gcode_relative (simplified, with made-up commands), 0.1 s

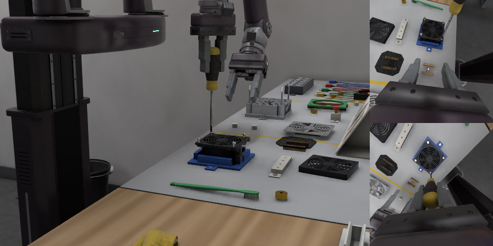R 341 -12 1032, -1 -1 -100, -63 -78 1, 30. L 372 128 942, 1 -67 -74, -100 0 -1, 55. Base. Camera 731 -1068 1163, -39 89 -23, 92 40 0

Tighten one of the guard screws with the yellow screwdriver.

T1 G91 G1 X0.7 Y-0.3 Z-1.5 A0.2 B-0.3 C0.4 S0.0
